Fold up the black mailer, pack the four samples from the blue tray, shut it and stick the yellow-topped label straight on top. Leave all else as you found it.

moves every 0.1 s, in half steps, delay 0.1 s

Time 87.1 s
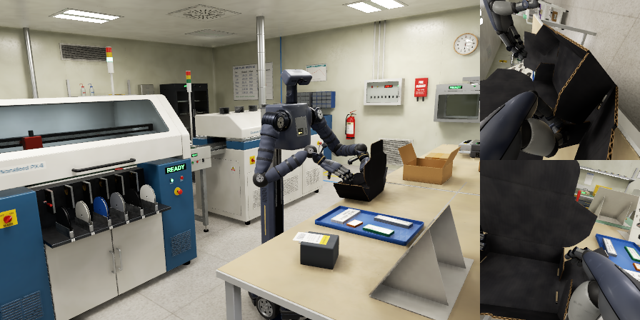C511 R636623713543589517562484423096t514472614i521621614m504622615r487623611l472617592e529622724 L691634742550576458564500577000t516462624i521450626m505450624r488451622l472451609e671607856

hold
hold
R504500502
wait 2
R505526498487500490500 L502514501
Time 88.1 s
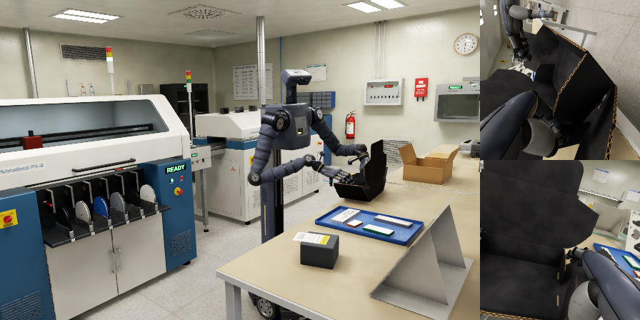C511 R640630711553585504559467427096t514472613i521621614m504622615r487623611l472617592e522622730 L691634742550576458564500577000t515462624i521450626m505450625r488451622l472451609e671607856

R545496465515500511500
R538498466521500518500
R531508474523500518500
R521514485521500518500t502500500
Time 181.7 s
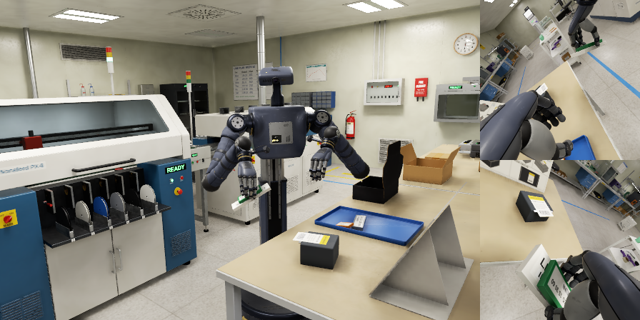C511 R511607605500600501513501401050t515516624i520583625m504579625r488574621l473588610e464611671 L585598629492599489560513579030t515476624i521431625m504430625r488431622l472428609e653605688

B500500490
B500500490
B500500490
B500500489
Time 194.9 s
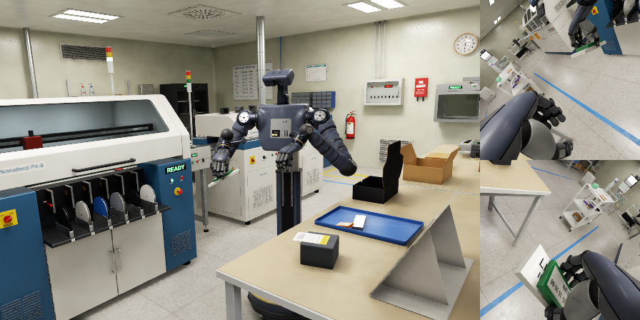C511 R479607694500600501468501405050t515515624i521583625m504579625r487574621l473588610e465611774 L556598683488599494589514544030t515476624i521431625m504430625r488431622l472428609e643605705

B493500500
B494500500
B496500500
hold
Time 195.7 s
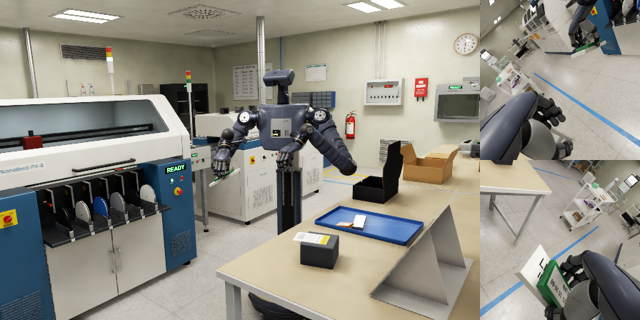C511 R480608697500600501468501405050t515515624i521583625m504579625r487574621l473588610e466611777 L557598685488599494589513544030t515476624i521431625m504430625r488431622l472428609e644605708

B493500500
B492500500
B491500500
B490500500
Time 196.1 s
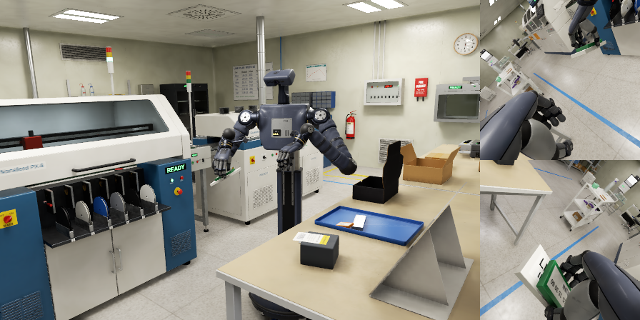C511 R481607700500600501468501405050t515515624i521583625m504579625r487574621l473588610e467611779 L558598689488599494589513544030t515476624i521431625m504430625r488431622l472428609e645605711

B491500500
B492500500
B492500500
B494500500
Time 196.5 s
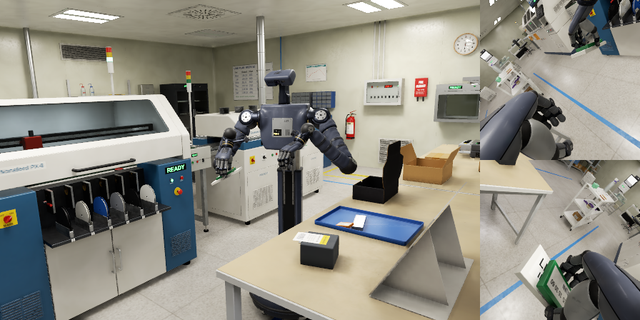C511 R483607704500600501468501405050t515515624i521583625m504579625r487574621l473588610e469611783 L559598692488599494589514544030t515476624i521431625m504430625r488431622l472428609e646605714

B496500500
hold
hold
B500500502
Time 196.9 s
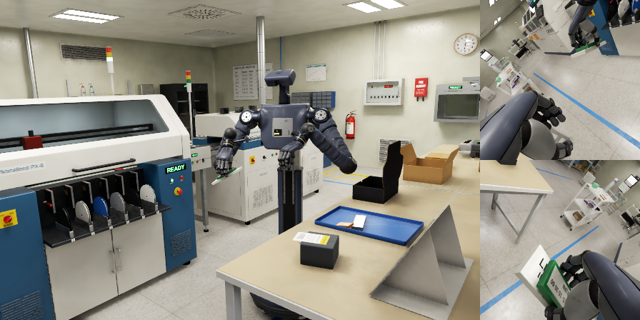C511 R483607705500600501468501405050t515515624i521583625m504579625r487574621l473588610e469611785 L559598694488599494589514544030t515476624i521431625m504430625r488431622l472428609e647605716

B500500505
B500500508
B500500510
B500500511
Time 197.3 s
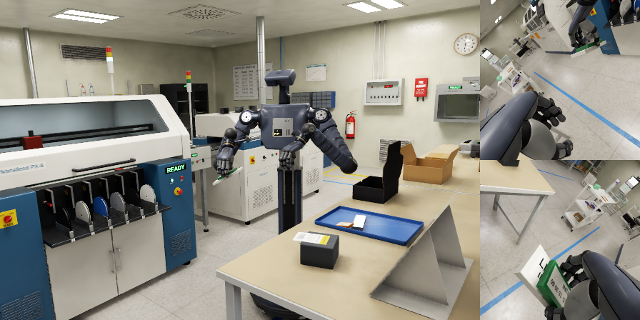C511 R485607704500600501470501405050t515515624i521583625m504579625r487574621l473588610e470611784 L561598694488599494588513545030t515476624i521431625m504430625r488431622l472428609e648605717

B500500512
B500500514
B500500515
Rt501524495i498482497m501494499 B500500516
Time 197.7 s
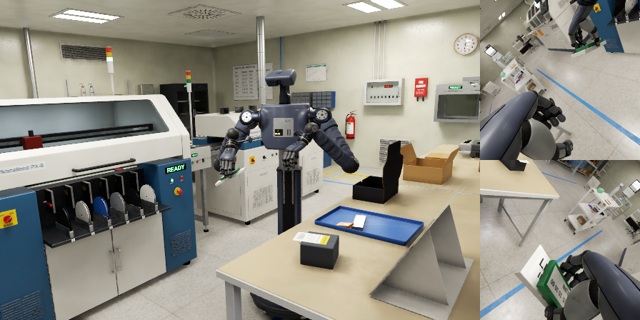C511 R489607700500600501473501404050t515515624i521583625m504579625r487574621l473588610e470611780 L565598693488599493586513549030t515476624i521431625m504430625r488431622l472428609e651605720

B500500517
B500500517
B500500517
B500500517
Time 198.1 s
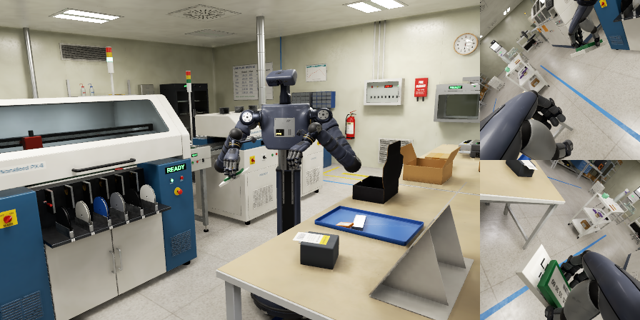C511 R494607696500600501478501402050t515516624i520583625m504579625r487574621l473588610e472611775 L571598693489599493584513553030t515476624i521431625m504430625r488431622l472428609e655605724

B500500516
B500500515
B500500514
B500500513
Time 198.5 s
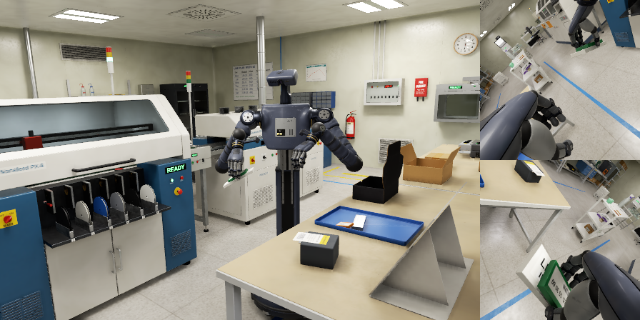C511 R499607692500600501483501401050t515516624i520583625m504579625r487574621l473588610e473611769 L576598693489599492581514557030t515476624i521431625m504430625r488431622l472428609e659605728

B500500511
B500500509
B500500507
B500500506
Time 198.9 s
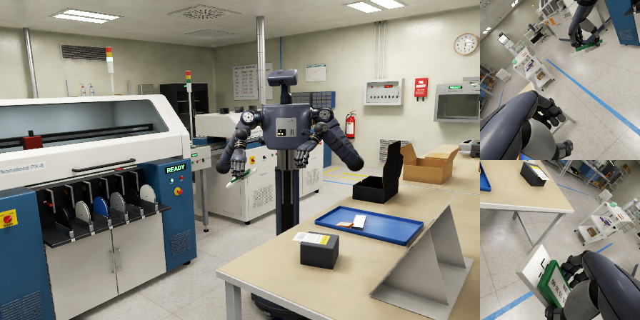C511 R503607690500600501486501401050t515516624i520583625m504579625r487574621l473588610e474611766 L580598693489599492579514560030t515476624i521431625m504430625r488431622l472428609e661605731

hold
B500500502
hold
B500500503
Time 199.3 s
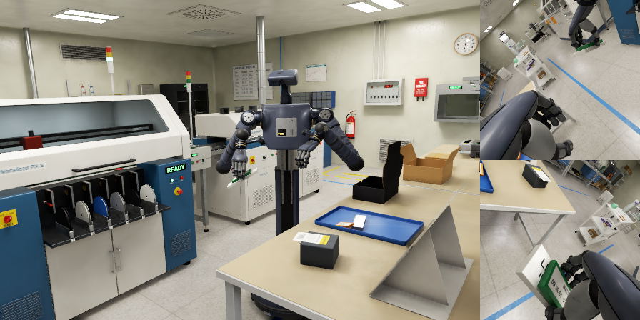C511 R504607689500600501487501401050t515516624i520583625m504579625r487574621l473588610e475611765 L581598693489599492578513561030t515476624i521431625m504430625r488431622l472428609e662605732

B500500506
B500500509
B500500511
B500500512
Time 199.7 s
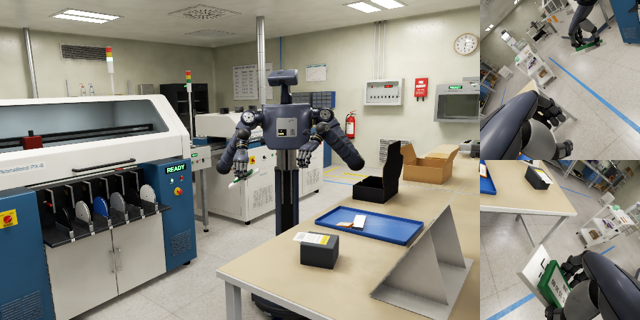C511 R506607688500600501489501401050t515516624i520583625m504579625r487574621l473588610e475611763 L583598693490599492577513562030t515476624i521431625m504430625r488431622l472428609e663605734

B500500514
B500500515
B500500516
B500500516
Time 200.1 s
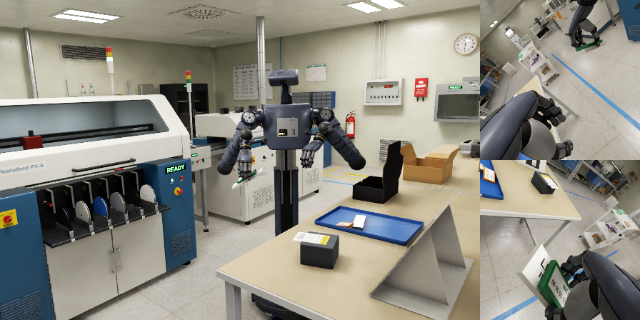C511 R511607685500600501494501400050t515516624i520583625m504579625r487574621l473588610e477611759 L588598694490599491574513565030t515476624i521431625m504430625r488431622l472428609e666605737

B500500517
B500500517
B500500516
B500500515
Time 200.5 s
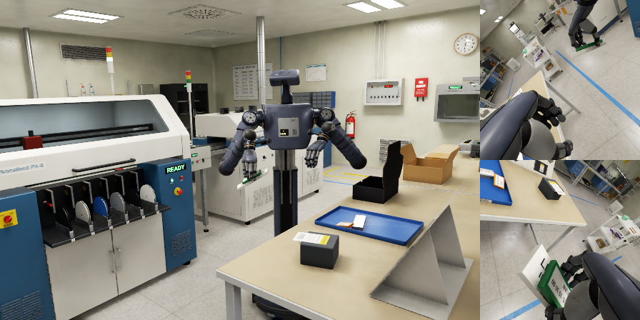C511 R517607682500600501499501400050t515516624i520583625m504579625r487574621l473588610e479611754 L593598694490599491571514569030t515476624i521431625m504430625r488431622l472428609e669605742

B500500514
B500500512
Ri501482498m500494499r501500500 B500500510
B500500509
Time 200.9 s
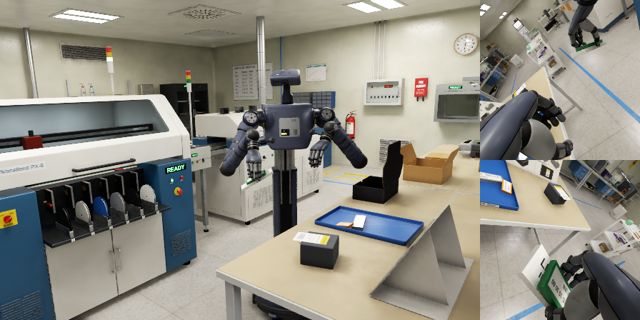C511 R522607680500600501503501400050t515516624i520583625m504579625r487574621l473588610e481611750 L598598695491599490568514572030t515476624i521431625m504430625r488431622l472428609e672605746

B500500507
B500500504
hold
B500500501
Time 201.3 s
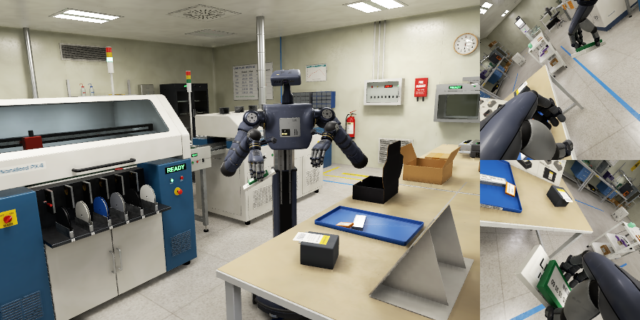C511 R524607679500600501505501400050t515516624i521583625m505580625r488574621l473588610e483611748 L600598696491599490567514573030t515476624i521431625m504430625r488431622l472428609e673605748

B500500503
B500500506
B500500508
B500500510
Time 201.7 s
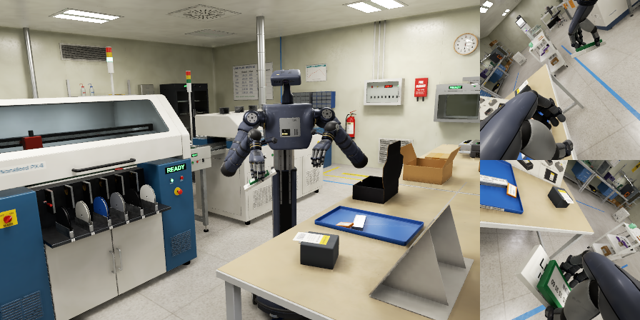C511 R526607678500600501506501400050t515516624i521583625m505580625r488574621l473588610e483611747 L601598696491599490566513574030t515476624i521431625m504430625r488431622l472428609e673605749

B500500512
Rt503524495m499494499r500499500 B500500514
B500500515
B500500516
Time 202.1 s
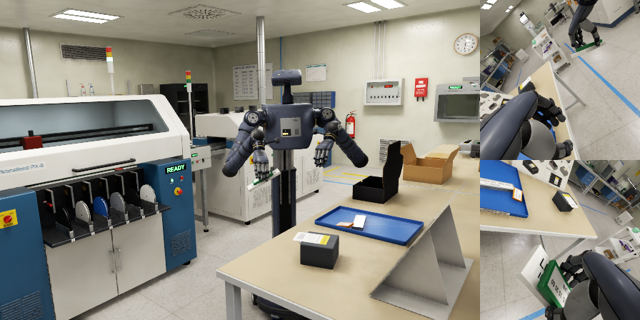C511 R531607676500600501510501400050t515516624i521583625m504579625r488574621l473588610e485611744 L605598697491599490563513577030t515476624i521431625m504430625r488431622l472428609e675605753

B500500517
B500500517
B500500516
B500500516
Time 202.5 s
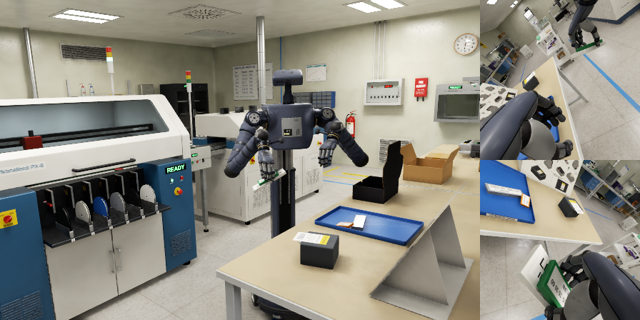C511 R537607674499600501515501401050t515516624i521583625m504579625r488574621l473588610e488611739 L610598699492599489559514580030t515476624i521431625m504430625r488431622l472428609e677605758

B500500515
B500500514
B500500513
B500500511
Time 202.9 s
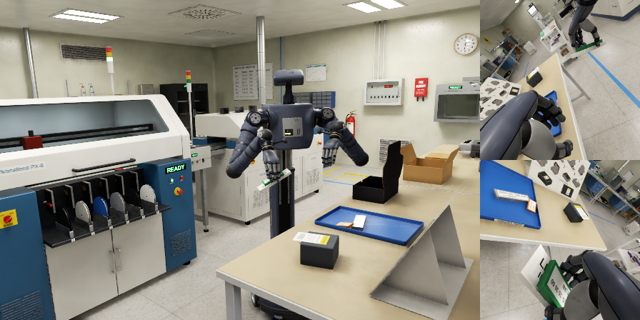C511 R543607673499600501519501402050t515516624i521583625m504579625r488574621l473588610e491611736 L615598701492599489555514582030t515476624i521431625m504430625r488431622l472428609e679605763

B500500509
B500500507
B500500504
B500500502
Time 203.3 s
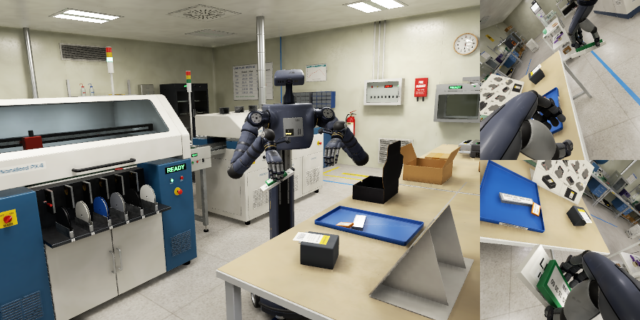C511 R546607672499600501522501402050t515516624i521583625m504579625r488574621l473588610e493611733 L618598702493599489553514584030t515476624i521431625m504430625r488431622l472428609e680605766

hold
B500500503
B500500505
B500500508
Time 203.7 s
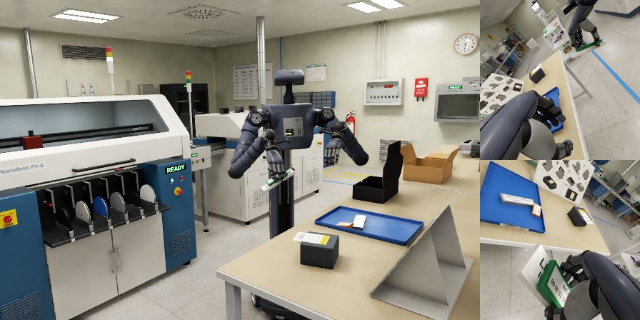C511 R547607672499600501523501403050t515516624i521583625m504579625r488574621l473588610e494611733 L618598702493599489552513584030t515476624i521431625m504430625r488431622l472428609e681605767

B500500510
B500500512
B500500513
B500500514
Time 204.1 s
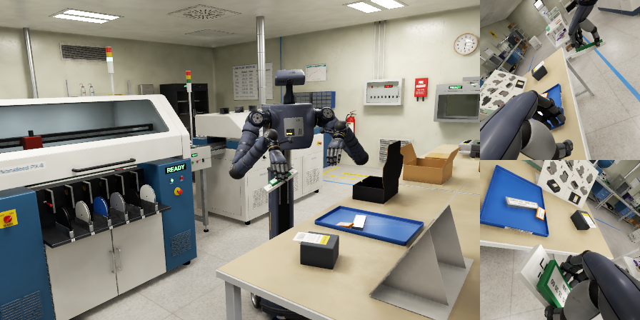C511 R551607671499600501526501403050t515516624i521583625m504579625r488574621l473588610e496611730 L621598703493599488550513586030t515476624i521431625m504430625r488431622l472428609e682605770

B500500515
B500500517
B500500517
B500500517
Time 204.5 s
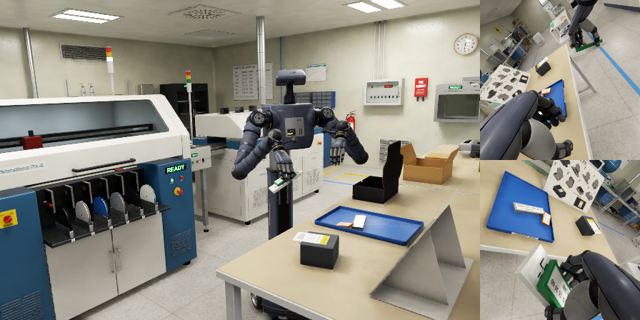C511 R558607670499600501530501405050t515516624i521583625m504579625r488574621l473588610e499611727 L626598706494599488546513588030t515476624i521431625m504430625r488431622l472428609e683605775

B500500516
B500500516
B500500515
B500500513
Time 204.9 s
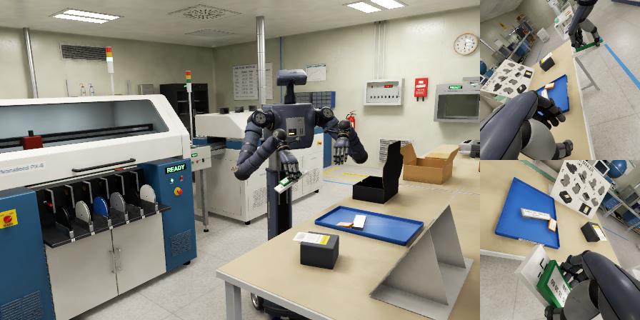C511 R564607669499600501535501406050t515516624i521583625m504579625r488574621l473588610e503611723 L631598708494599488541513590030t515476624i521431625m504430625r488431622l472428609e684605780

B500500511
B500500510
B500500508
B500500506
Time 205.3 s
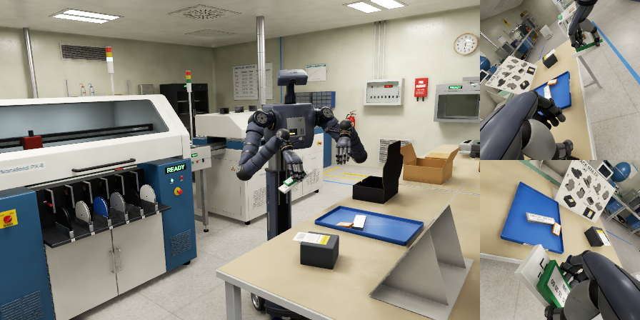C511 R569607669499600501538501408050t515516624i521583625m504579625r488574621l473588610e506611720 L634598710495599488538513591030t515476624i521431625m504430625r488431622l472428609e685605784

hold
B500500502
B500500502
B500500504
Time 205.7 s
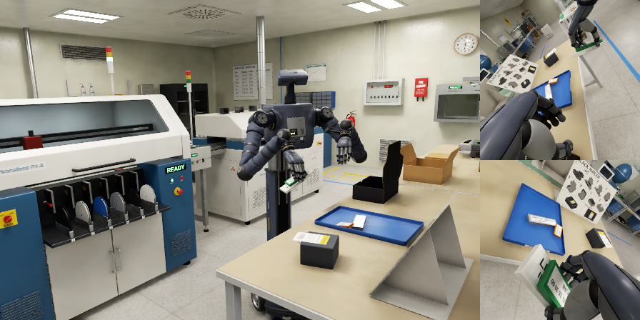C511 R570607669499600501539501408050t515516624i521583625m504579625r488574621l473588610e507611719 L635598711495599488537513592030t515476624i521431625m504430625r488431622l472428609e685605786

Rt503524495i498482497m501494499r499500500 B500500506
B500500508
B500500510
B500500513
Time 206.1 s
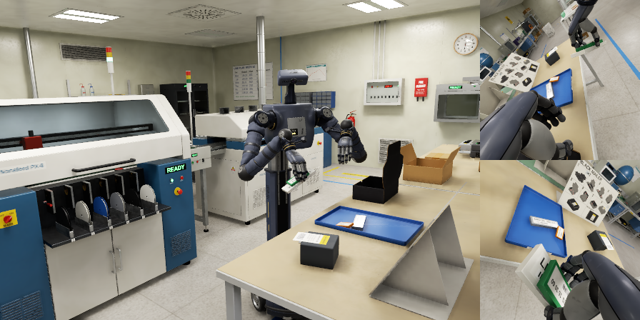C511 R573607669499600501541501409050t516515624i520583625m504579625r487574621l473588610e508611718 L637598712495599487535513593030t515476624i521431625m504430625r488431622l472428609e685605788

B500500514
B500500515
B500500516
Rt501524495i500482498r500501500 B500500517
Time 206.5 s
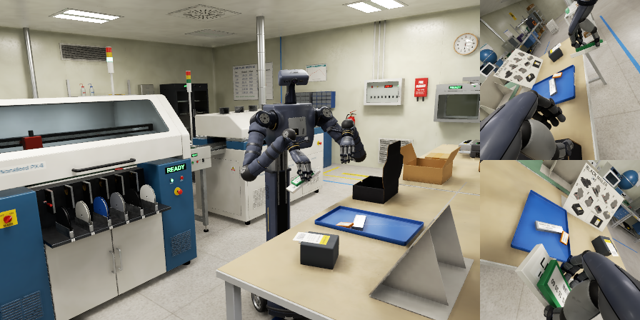C511 R579607669499600501545501411050t516515624i520583625m504579625r487574621l473588610e512611716 L641598715496599487531513594030t515476624i521431625m504430625r488431622l472428609e686605792

B500500517
B500500516
Rt501524495r500499500 B500500516
B500500515
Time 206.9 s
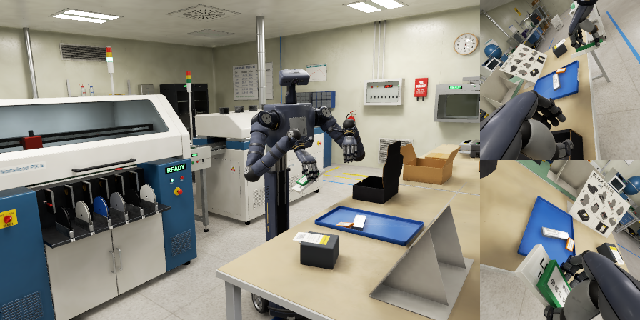C511 R586607669499600501549501413050t516516624i521583625m504579625r487575621l473588610e516611713 L645598719496599487526514596030t515476624i521431625m504430625r488431622l472428609e686605798

B500500514
B500500512
B500500511
B500500508
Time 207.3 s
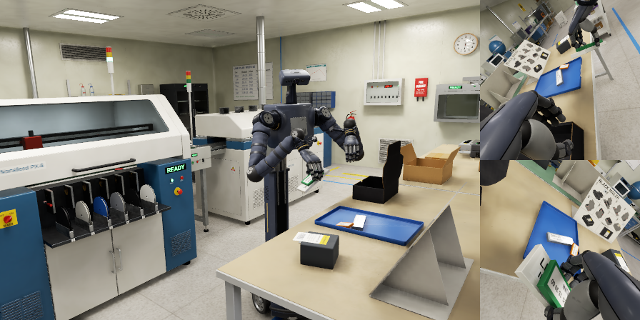C511 R591607670499600500553501415050t516516624i521583625m504579625r487574621l473588610e520611710 L648598722497599487522514597030t515476624i521431625m504430625r488431622l472428609e686605803

B500500506
B500500504
hold
B500500501
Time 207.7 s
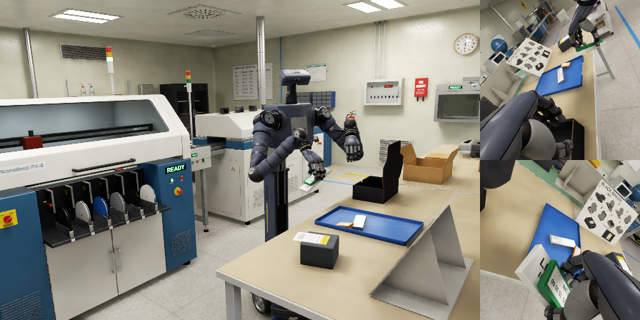C511 R593607670499600500554501416050t516516624i521583625m504579625r487574621l473588610e522611709 L650598723497599487521513597030t515476624i521431625m504430625r488431622l472428609e686605805

B500500503
B500500506
B500500508
B500500510
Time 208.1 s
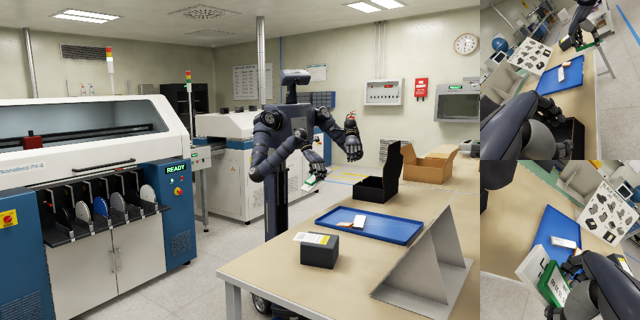C511 R595607670499600500555501417050t516516624i521583625m504579625r487574621l473588610e523611709 L651598724497599487520513597030t515476624i521431625m504430625r488431622l472428609e686605806

B500500512
B500500514
B500500515
B500500516
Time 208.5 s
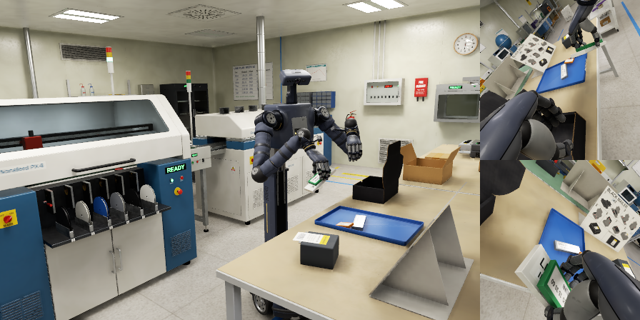C511 R600607671499600500559501419050t516516624i521583625m504579625r487574621l473588610e526611707 L654598727498599487516513598030t515476624i521431625m504430625r488431622l472428609e686605810

B500500516
B500500516
B500500517
B500500517
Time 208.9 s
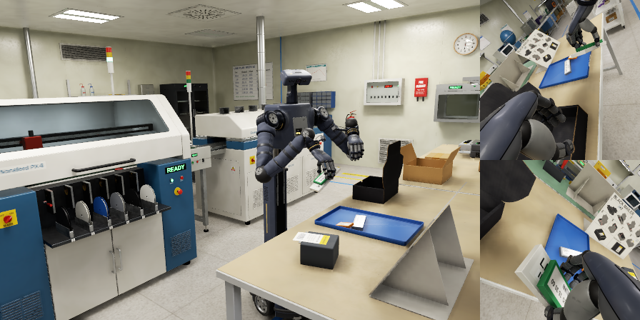C511 R606607673499600500563501422050t516516624i521583625m504579625r487574621l473588610e531611704 L657598731498599487511514598030t515476624i521431625m504430625r488431622l472428609e686605816

B500500515
B500500514
B500500513
B500500511
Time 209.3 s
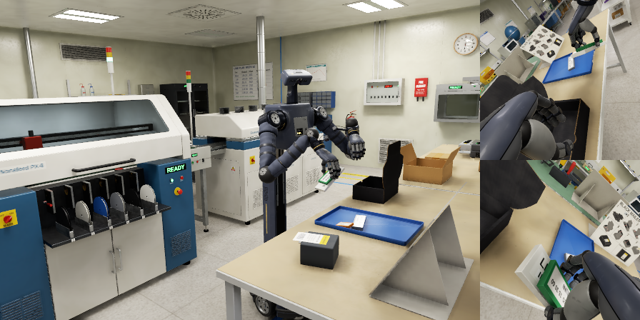C511 R612607674499600500566501425050t516516624i521583625m504579625r487574621l473588610e536611702 L661598735499599487506514599030t515476624i521431625m504430625r488431622l472428609e685605821

B500500509
B500500507
B500500505
hold
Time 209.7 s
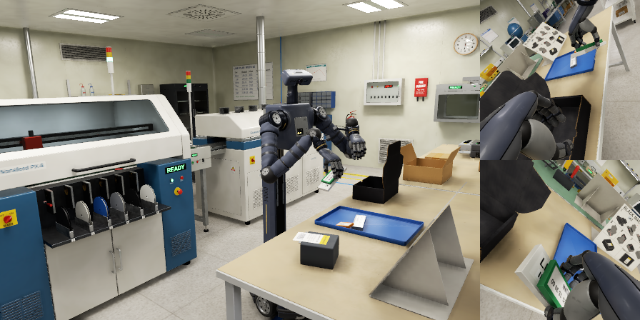C511 R616607675499600500568501427050t516516624i521583625m504579625r487574621l473588610e539611701 L662598737499599487504514599030t515476624i521431625m504430625r488431622l472428609e684605824

B500500501
Rt500524495r500501500 B500500503
B500500506
B500500509
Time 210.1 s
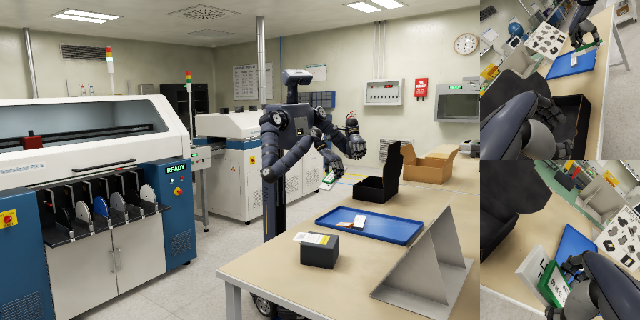C511 R617607676499600500569501427050t515516624i521583625m504579625r487574621l473588610e540611701 L663598738500599487503513599030t515476624i521431625m504430625r488431622l472428609e684605825

Rr500499500 B500500511
B500500513
B500500515
B500500516
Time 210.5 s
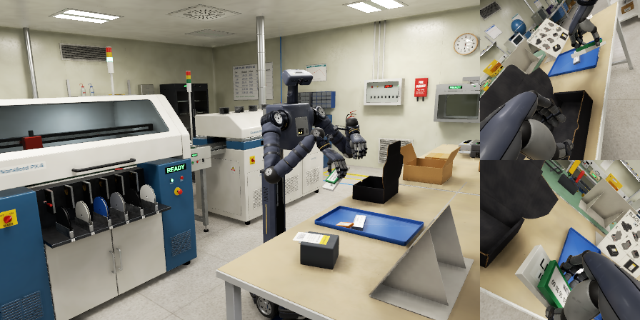C511 R621607677499600500571501430050t514516624i521583625m504580625r487574621l473588610e543611700 L665598741500599487499513599030t515476624i521431625m504430625r488431622l472428609e683605829

Rt503524495 B500500516
B500500516
B500500515
B500500514
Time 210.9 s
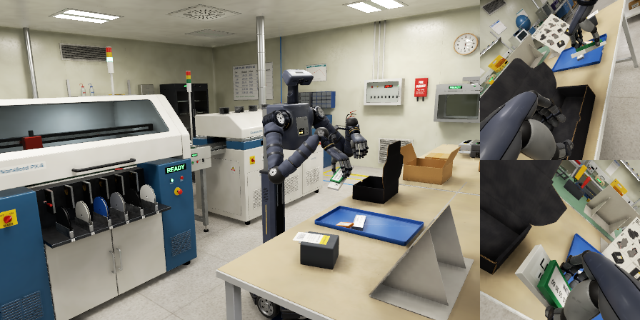C511 R627607680499600500575501433050t515516624i521583625m504579625r487574621l473588610e548611699 L668598745501599487494514599030t515476624i521431625m504430625r488431622l472428609e682605834

B500500512
B500500510
B500500508
B500500505
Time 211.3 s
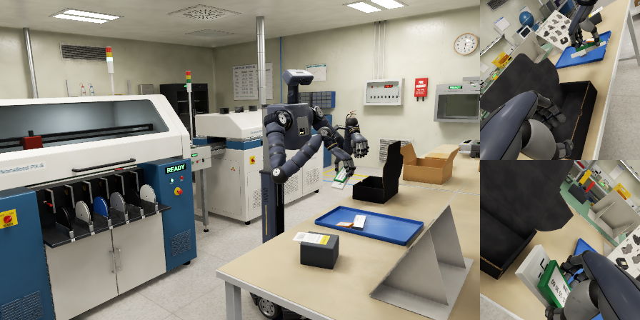C511 R632607682499600500577501436050t515516624i521583625m504579625r487574621l473588610e552611698 L670598749501599487491514599030t515476624i521431625m504430625r488431622l472428609e680605838

hold
hold
hold
R518500510491500505500 L544498530500498500500
R535504519483500510500 L590498560500496500500
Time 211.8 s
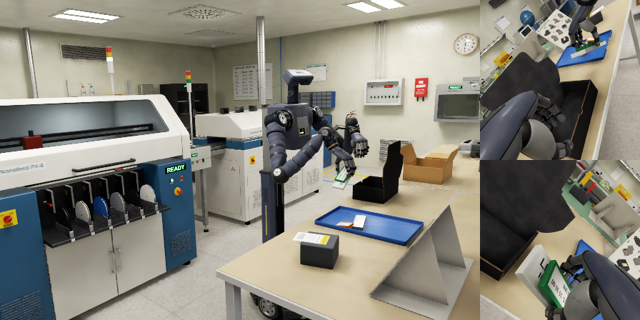C511 R632607682499600500577501437050t515516624i521583625m504579625r487574621l473588610e553611697 L670598749501599487490513599030t515476624i521431625m504430625r488431622l472428609e680605839

R543504527479500513500 L609498575500494500500
R547504528479500513500 L608498572500494500500e500472582
R549504527479498513500 L606500552500498500500e501478555
R552506526480498511500t504524495m500493498r500501500 L603504529500502500500
